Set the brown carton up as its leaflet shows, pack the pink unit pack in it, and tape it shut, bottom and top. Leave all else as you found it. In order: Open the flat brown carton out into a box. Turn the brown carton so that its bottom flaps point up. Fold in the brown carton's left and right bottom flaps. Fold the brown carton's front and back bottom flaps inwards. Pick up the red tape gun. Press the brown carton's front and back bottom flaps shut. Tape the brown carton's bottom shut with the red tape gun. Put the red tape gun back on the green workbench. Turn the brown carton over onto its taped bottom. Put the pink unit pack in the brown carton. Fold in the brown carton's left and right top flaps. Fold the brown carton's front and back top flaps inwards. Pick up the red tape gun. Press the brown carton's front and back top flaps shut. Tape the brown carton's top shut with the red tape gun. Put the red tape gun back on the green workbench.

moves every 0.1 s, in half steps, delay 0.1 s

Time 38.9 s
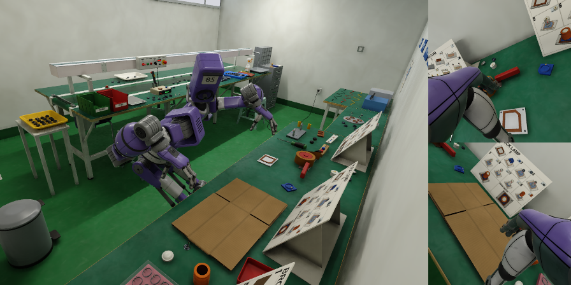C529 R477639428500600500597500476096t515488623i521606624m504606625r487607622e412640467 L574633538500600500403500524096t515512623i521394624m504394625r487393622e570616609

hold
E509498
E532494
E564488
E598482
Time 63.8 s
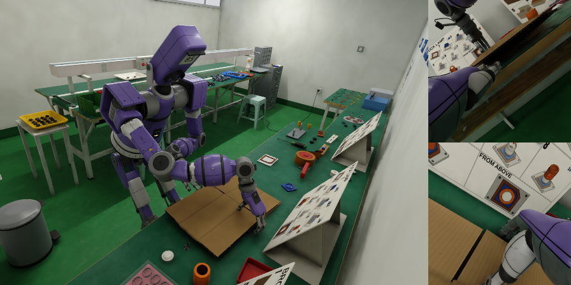C529 R548675421482597517570525433088t515494624i521596626m504599626r487600621e463629431 L486696479525594476432534565033t555397575i526356596m504341592r483355597e487671576

L503502497499498498500m500501501
L506500492497496497500m500501502
L509500489m500500502
L511500488497498500500i501500500m500500502
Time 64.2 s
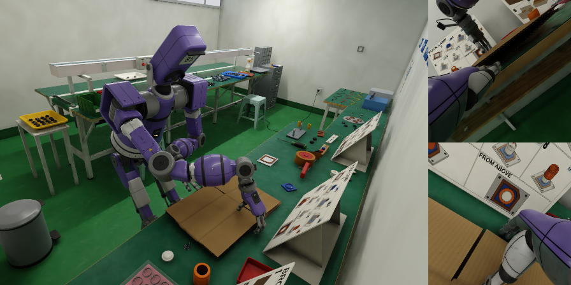C529 R547675421482597517570525433090t515494624i521599626m504599626r487600621e463629431 L486695478527593476432536564032t555397575i526357597m504343595r482356598e486672575

L509500489m500500502
L511500491i501499499m500501501r500500501
L508500494i500500499m500501502
Lm500499499r501500500
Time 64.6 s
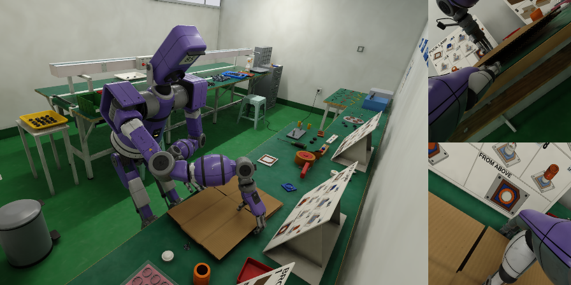C529 R547675421482597517570525433090t515494624i521599626m504599626r487600621e463629431 L489696476527593475432537563031t555397575i527356597m504345599r482356598e487672574

Lr501503503
Lm501501501r500500499
Lr500499498
L500502500r500498497
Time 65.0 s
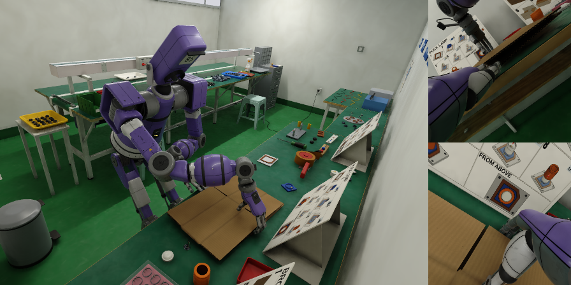C529 R547675421482597517570525433090t515494624i521599626m504599626r487600621e463629431 L489695476527593475432537563030t555397575i527357596m504345600r482357600e487672573

L505502496m500501501r500498497
L508500494m500501501r500498496
L509498489m500501501r500499496
L509498489m500499500
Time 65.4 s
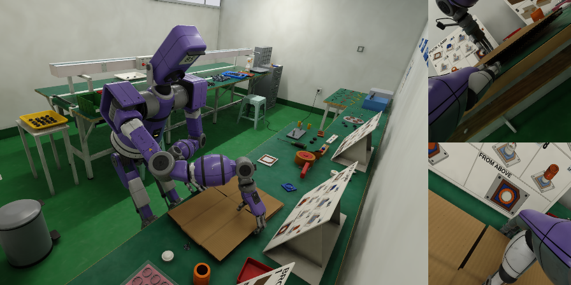C529 R547675421482597517570525433090t515494624i521600626m504599625r487600621e463629431 L490695475527593475432537563029t555397575i527357596m505348602r482356599e487672573

Rm499500500 L508498494r500499497
L503500497r500500501
Lr500500501
L500500500m500499499
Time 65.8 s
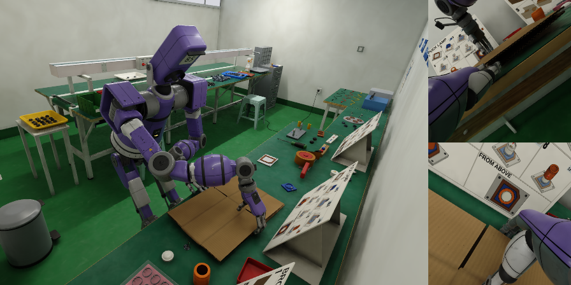C529 R548675421482597517570525433090t515494624i521600626m504600625r487600621e463629431 L491695474527593475432537563030t555397575i527357596m505346602r482356597e488672572

Ri500499500m500499500 Li499501501r500499500
R495500504501496502500 L503500500i499501502m500499498
R489500509501492502500 L504500499501502502500i500499500m499500500
R485500510501490502500i500499500 L506500500501504502500i500500501m500499498r500500499
R486502512504490502500 L506500500i500499499m500499499r500499498
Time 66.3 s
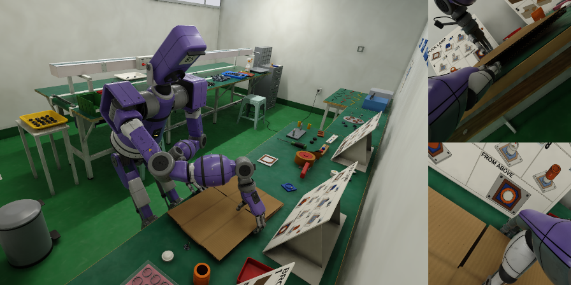C529 R547675422481597516572525435090t515494624i521600625m504600625r487600621e463629430 L491695474526593475432537563030t555397575i526357598m504346602r482355597e488672572

R486502512504490502500i499497500 L506500500503504500500r500500499
R485500510503490503500 L506498498
R490500506i500495501m501499500 L504498499501502502500m500499499
Lm500500498r500499500
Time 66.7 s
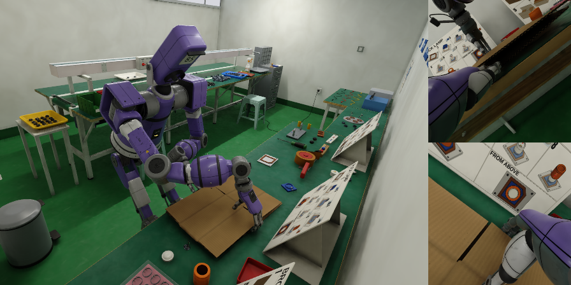C529 R543675424478596517576527441091t515494624i520602624m504600625r487600621e460630429 L492695474526593475433536565031t555397575i527356597m504345601r482356598e490672572

Ri501494502 Li501499499m500500499
Ri500493502 Li500501500m500499498
Ri500494502 Li500499499m500500499r500499499
Rm499500500 Lr500499498
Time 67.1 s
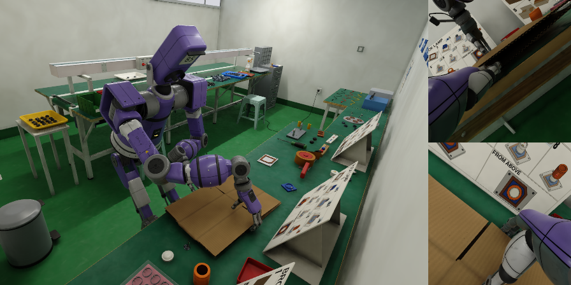C529 R543675424478596517577528442090t515494624i521601625m505599625r487600621e460630428 L492695474525593475434536566030t555397575i527356597m504346602r482355597e490671573

R500498503i500494501 Li500500499
R506478500496508495500 Li500502502m500499498
R511452501491516489500i500494501 Li500501500r500499498
R507426505490516488500 L500502503504504505500i500499498m500499497r500499498
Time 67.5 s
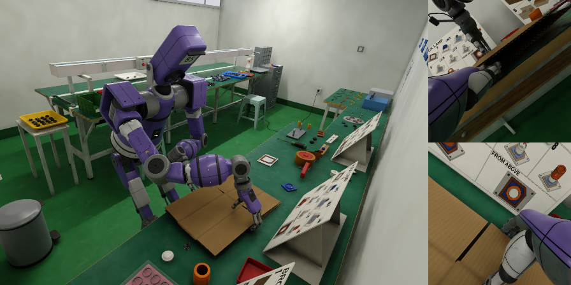C529 R543673424479596516576526440089t515494624i521599625m504599625r487600621e460630428 L492695474526593475434536566029t555397575i527357598m504347603r482356599e490671573

R496410511491510489500 L499500508505508506500m500499497r500498497
R479414515495506494500i500503500 L499500514509510508500i500500499m500498496r500499498
R460428518497504497500i500504499e481482474 L500498516513512512500i500501500m501498495r500499498e528492505
R437444519i500504499 L500494516516512513500i500500501m501498495r500499498e531492500
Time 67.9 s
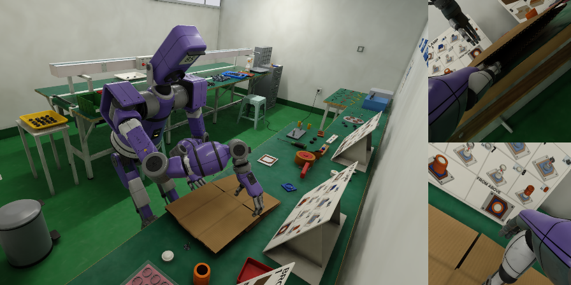C529 R543657426488599511572517432088t515494624i521596626m504599625r487600621e459627426 L492695475522595477436532570030t555397575i527357597m504346601r483356599e492671574

R419464519 L502492514516510513500i500500501m501498494
R405480520 L503490510516510513500i500501502m500500497r500504503
R402488517e431500461 L505490509516508513500i500501501m500500499r500504503
R434496511e450488469 L502494506511506509500m500501501r499501499
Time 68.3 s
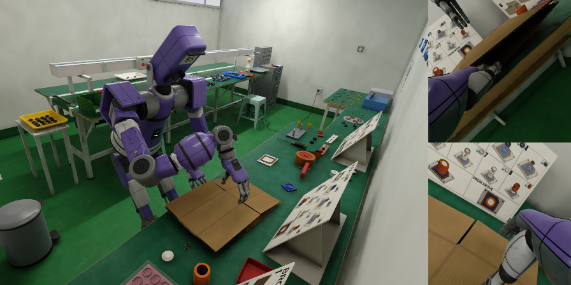C529 R527648430490599511571515432090t515494624i521599625m504599625r487600621e449627419 L492692478513598484440520577032t555397575i527356595m505344596r483354597e498669574

R474498503 Li500501501m499500502r499500498
L501504502504500505500i500501502r499500497
Lm500501502r500499496
Lm499502503
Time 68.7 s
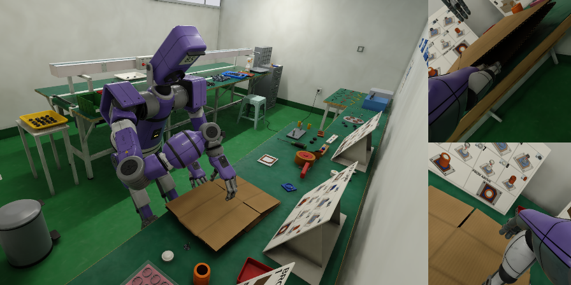C529 R518647431489599511571515432090t515494624i521599625m504599625r487600621e442626415 L492691479509599488442515580032t555397575i527356595m505344597r482353596e500669573

Lr500500497
Rt514506502i501506498m500503500 Lm499503504r500500501
Rt544534497i502517494m500517499r500507499 Lm499503505
Rt557562480i504534481m501530494r499517496
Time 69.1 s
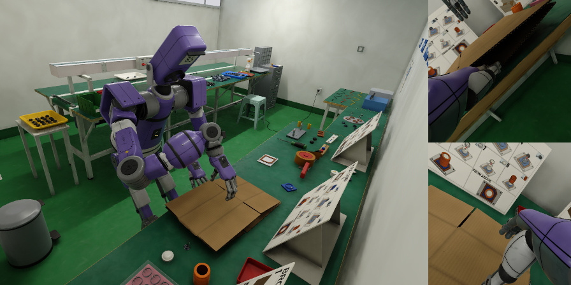C529 R518647431489599511571516432090t519495625i521601625m504600625r487600621e442626415 L492691479508599488441515580032t555397575i527355596m505344597r482354594e500669573

Rt539581460i504532479m501544480r496535484 Li499502502m499505506
Rt496579453i504525479m501535480r496534480 Lm499504505r500501501
Rt483549469r497519487 Lm499505505r500501501
Rt482523485m500507493r499509492 Li500502503r500501502
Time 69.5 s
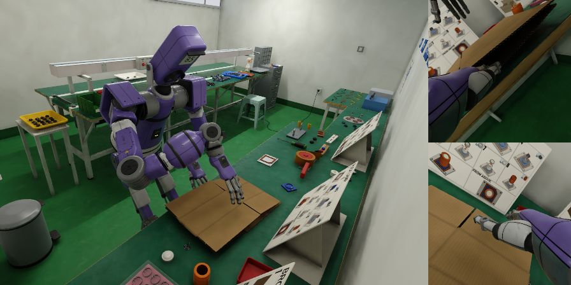C529 R518647431489599511571516432046t576581588i526638603m504647609r484634607e442626415 L492691479509599488441515580031t555397575i527356596m504344599r482355596e500669573

Rt490506498r499505495 Lm500504506r500502503
Li500502502m500506507r500501502
R502502499t497501500 Li500503502r500501502
R502504499r500501499e496494501 L501508502i499504504m499504505e500490500
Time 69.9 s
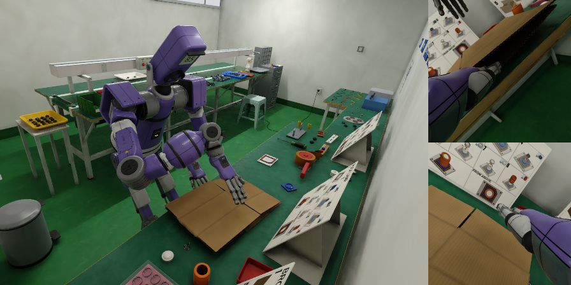C529 R518647431489599511572516432030t556603575i527644597m505653602r482644598e442626415 L492691479509599487441515580031t555397575i527356597m504345600r482355597e500669573

Re493490504 Li500502501m499506507e500480503
R500502500e490484506 Li500502502e500472506
Re487482506 L501510502i500501501m499505505r501500500e498468507
Re485476507 Lm499505506e498462507
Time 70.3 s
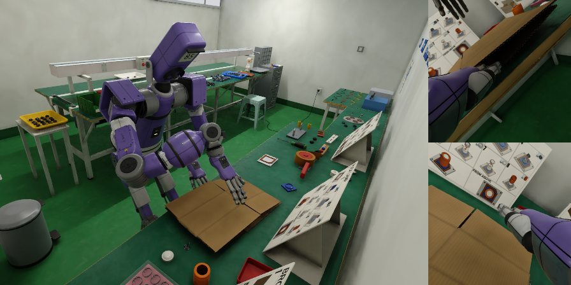C529 R518647431489599511572516432029t555604574i527644597m505654602r482645597e441624416 L492691479509599487442516580030t555397575i527358597m504345601r482355598e500665574

Re485474510 Lm499506507e497456505
R499504498e483472511 Li500502502m499507508e497454505
Re482468513 L500510503m499505506e495452504
Re485468513 Li500501501m499505506e497452503
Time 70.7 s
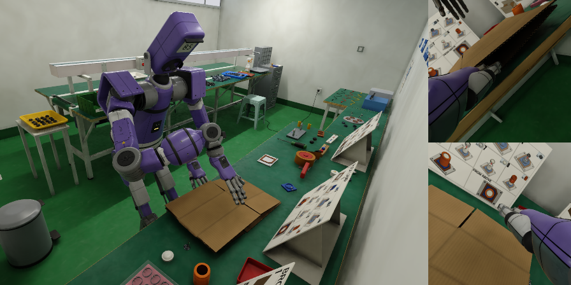C529 R518647431489599511572516432029t555604574i527644597m505654602r482645597e438618417 L493691479509599487442516580030t555397575i527358598m504345601r483355597e499656576

Re486466514 Li500500501r499500500e496454501
Re487466516 Le494456500
R500500500e489470515 L501508502m499507507e495462497
Re492474512 Li500501501r499500499e495470497
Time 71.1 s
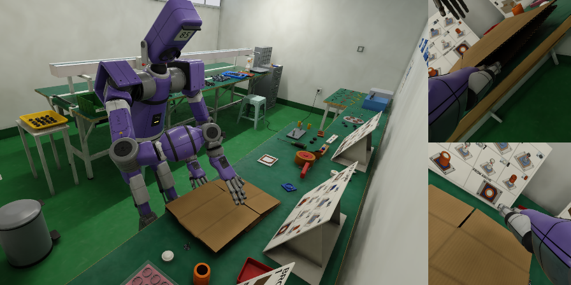C529 R518648431488599511571516432029t555604574i527644597m505654602r482645597e435611420 L492691479509599487442516580031t555397575i527357597m504345600r483355597e498646577

R502498499e493480511 L501506502m499506506e496476495
R502498499e496486508 Li499500500m500508508r500501500e499484496
Lm499509508r501501501
Lr501499500
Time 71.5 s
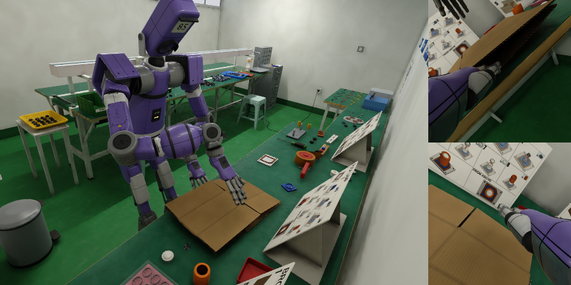C529 R518647431488599511572516432029t555604574i527644597m505654602r482645597e434607423 L493691479509599487442516580030t555397575i527357597m504345600r482356597e497641577

Li500501500
Li501500500m499509509r500500501
Li501501500m499509510
Lr500501500
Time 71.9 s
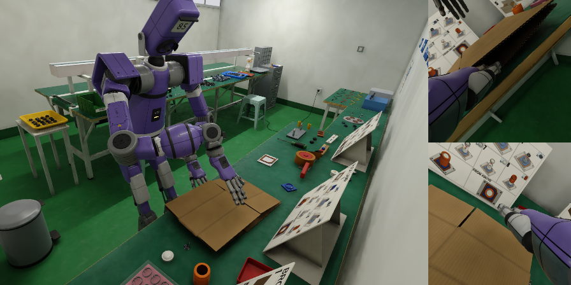C529 R518647431488599511571516432029t555604574i527644597m505654602r482645597e434607423 L493691479509599487441516580030t555397575i526357597m504346600r483354597e497641577

L501506502
L506506500m499510510 B498499500
L509508498m499510510 B496499500
L512508498m499510510 B494498500
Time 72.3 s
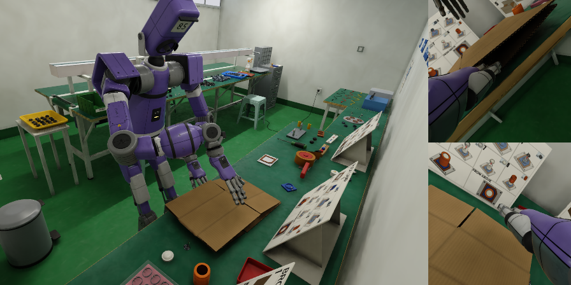C529 R518647431489599511571516432029t555604574i527644597m505654602r482645597e433607423 L493691479509599487442516580030t555397575i527358597m504346601r483356599e497641577

L515508496m499510511 B492498500
L519508495r499498497 B490497500
L522508495m499510510 B489497500
L525508492r499498496 B487496500
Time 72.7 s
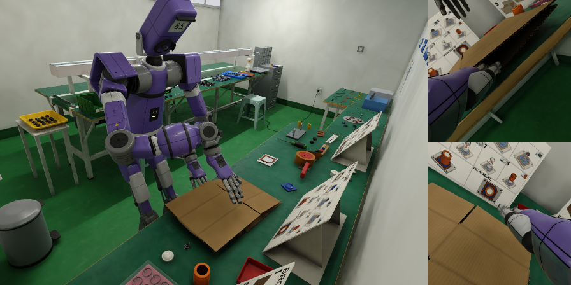C529 R515647432489599511571516432029t555604574i527644597m505654602r482645597e430607424 L493691478510599487442516580029t555397575i527358597m504347602r482356599e495641577

L528508492r500498496 B486496500
L529508491m500510510r500498495 B485496499
L529508491r499497494 B485496499
L529508491r500498495 B485495500
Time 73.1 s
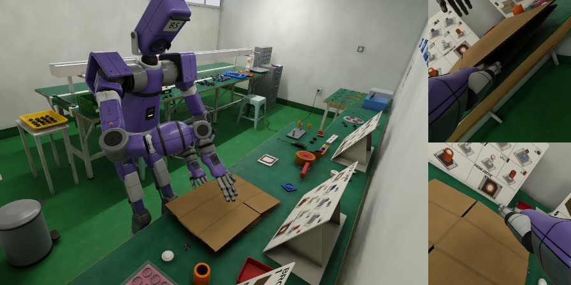C529 R509647435489599511571516432029t555604574i527644597m505654602r482645597e425607426 L493691479509599487442516580029t555397575i527358597m504347602r482355598e492640578

L531508490r501500500e520492483 B484495500
L531508490r500501502e520490483 B484495500
L528508490r500501501e518492485 B485496500
L528508490r500502502 B485496500
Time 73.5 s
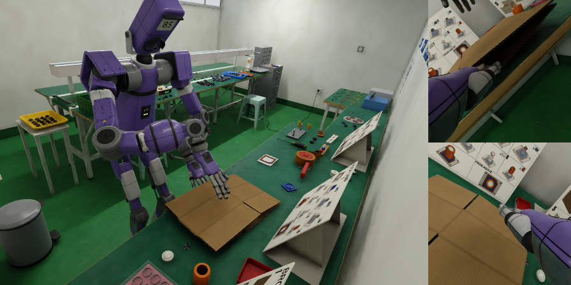C529 R503647437489599511571516432029t555604574i527644597m505654602r482645597e418607429 L492691479509599487442516580030t555397575i527358597m504346601r482355596e489638579

L526508491r500500501 B486496500
L525508492m500511511r500500501 B487496500
L523508493r500500501 B488496500
L520508493r500499500 B489497499
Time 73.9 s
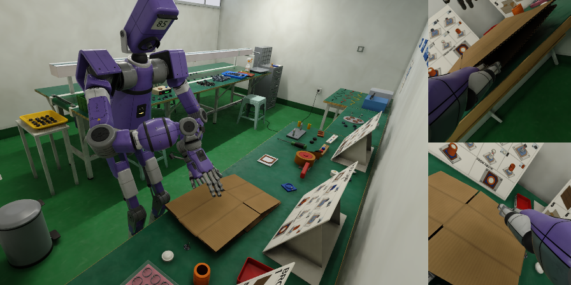C529 R497647440489599511571516432029t555604574i527644597m505654602r482645597e412607431 L492691479509599487442516580030t555397575i527358597m504346601r483356598e486637579

L517508496m500512511 B491497499
L513508497 B493498500
L509508498m501511511 B494498500
L506508498m501512512
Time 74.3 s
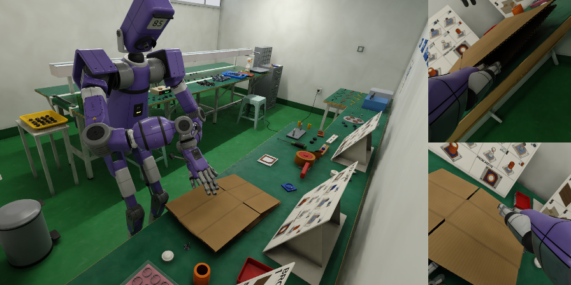C529 R493647441489599511571516432029t555604574i527644597m505654602r482645597e408607433 L492691479509599487442516580030t555397575i527358597m504346601r482355598e484636579

B498499500
L500508503
hold
hold
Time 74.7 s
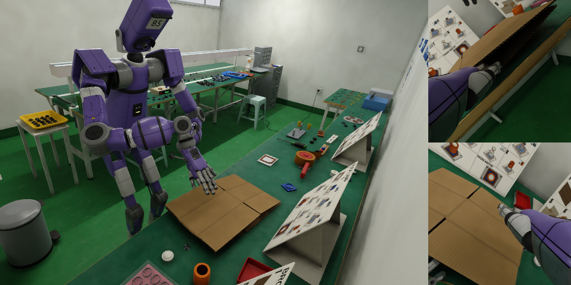C529 R492647442489599511571516432029t555604574i527644597m505654602r482645597e407607433 L492691479509599487441516580029t555397575i527358597m504347602r482355598e483636579

hold
R461514520494496492500 L500500500500500500500
R423528539487490485500 L501502502
R402536551484488482500 L500504503504500502500
R402534551484488482500 L498506504m500508508
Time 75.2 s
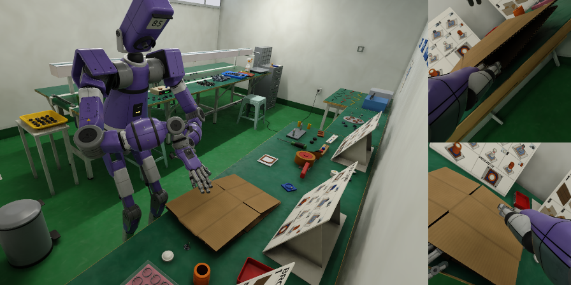C529 R485650445494600506574509433029t555604574i527644597m505654602r482645597e398610432 L493690478510598486442518579028t555397575i527358597m505349605r483355598e483636580

R403536553484488482500e393514501
R404538550484488482500e396508507 L498508504m500508508
R407540548486490480500e399506514 L498508504m500508508
R417544541487490482500 L500508503505498503500m500508507
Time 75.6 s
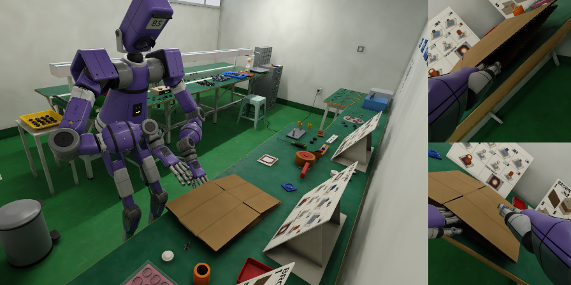C529 R465657455508599494579490440029t555604574i527644597m505654602r482645597e376613432 L493690479510599486442517580029t555397575i527358597m505348604r483355598e483636580

R435560531487492485500 L500508503
R453578516490494488500 L500508503m499507507
R474592501491496489500
R488602486492498491500e487522524
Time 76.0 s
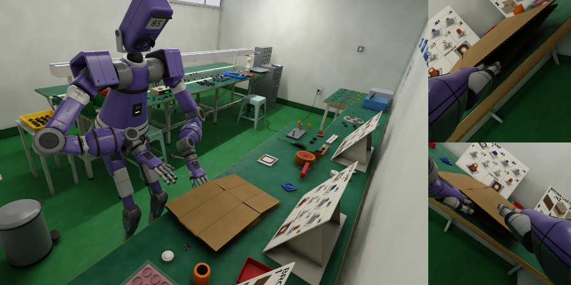C529 R451669461521597486580475446029t555604574i527644597m505654602r482645597e360615437 L493690479510599487441516579029t555397575i527358597m506347603r483355598e483636579

R501598476495500491500e501524520
R510586468496500493500e510524518 Lm498507507
R520564462496500495500e517520511
R532540457497500497500e525512502
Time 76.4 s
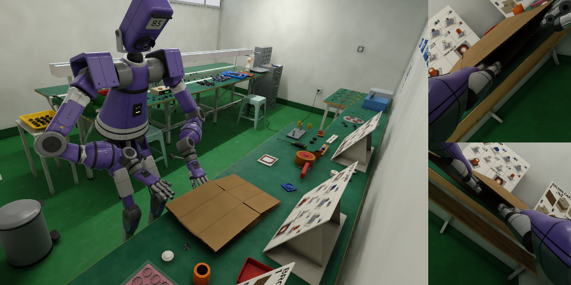C529 R451689457527595482579467448029t555604574i527644597m505654602r482645597e359620442 L493691479510599487441516579029t555397575i527358597m505347602r483355598e483636579

R542516454e529504494
R546496456e529498488 Lm498507507
R538472468e521490485
R531454481e514486483 L500508503503500503500
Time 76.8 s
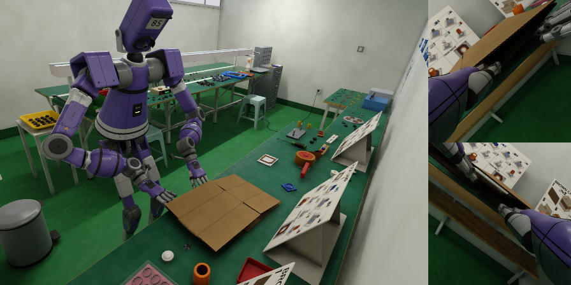C529 R459694448528594481579466449029t555604574i527644597m505653603r482645597e364622441 L493690479510599487442516580029t555397575i527358597m505347602r483355598e483636579

R527436498e510482481 L504508505503502503500
R526426512i500501498e511484482 L510510505501504502500
R525428521i499502498e514490488 L522512505499512498500
R528438526i500503496e520498493 L537516503496518498500
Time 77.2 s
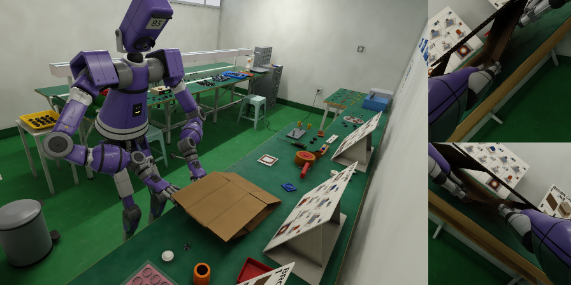C529 R465682447528594481579466449028t555604574i527640601m505653602r482645597e367619438 L494691479510599486443517580030t555397575i527358597m504346601r483355598e484636580

R531448531i501504496e528504500 L550516497496518498500
R535454538i502505494e537510503 L556516492496516498500
R539458543499500498500i502504495e546516508 L551512489497512500500m501507508
R547464549i501500500e556522513 L539510488m502506507
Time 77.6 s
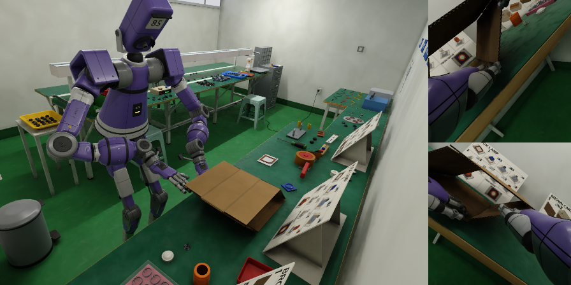C529 R471671453528594481579466448029t555604574i526644596m503652604r482645597e373619437 L503692478511597480454523586029t555397575i527358597m502348603r483355598e489632582

R552472553i500499500e562526521 L525508489
R555480556e567528527 L515506493m499506506
R556488557e570528533
R556496557i500499500e568526537 Lr500500499
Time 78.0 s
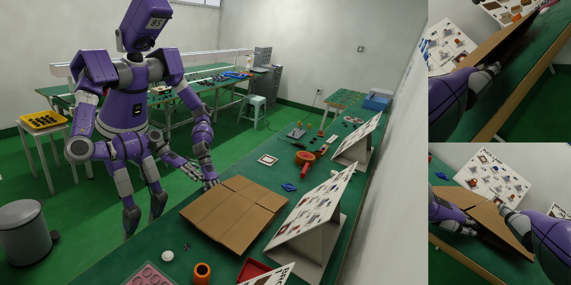C529 R481664464529594481578465448028t555604574i526641600m504653602r482645597e386624442 L509692476511597477457525587029t555397575i527358597m506348604r483355598e492630580

R549504548i500503496e557522536 L504504505m498505504
R537508537e543516529 L504502507m497504504
R525508526 L500498516m497503503r500501500
R517506517i501504495 L493492529m497504504
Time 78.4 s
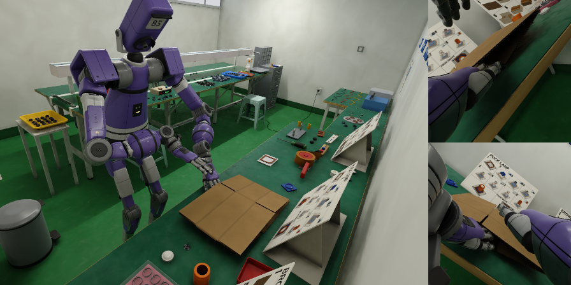C529 R491664474528594481578466448027t555604574i526640602m504653602r482645597e398629449 L509692476511597478457525587028t555397575i527358597m506349604r483357600e492630580

R509504511 L482490547m498503503r499497496
R506504508 L471492564
R506504508i500499500 L461494578m500499499
R506504508i500503496 L453494590m501496496
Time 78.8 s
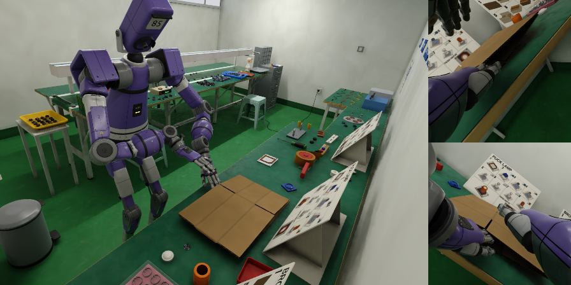C529 R494665477529594481578466448028t555604574i527641600m504653602r482645597e401630451 L506690485510597479456523587027t555397575i527358597m503351607r482359602e492628589

R508506509 L461492588m501496496r500497496e486472580
R512510511 L474490587m501497497
R516514516 L495486578
R517516517i500499500 L512484573
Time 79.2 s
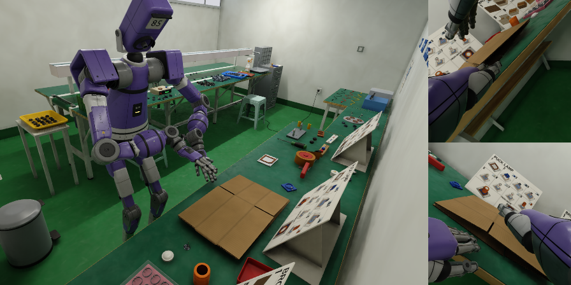C529 R496667479529594481578465448028t555604574i526641600m504653602r482645597e403631453 L498688504510597479456523587029t555397575i527358597m504347603r482358601e488623606

R520516520i500503497 L524478569
R518518519 L528478560
R512512514 L519486539
Ri500500499 L507496515
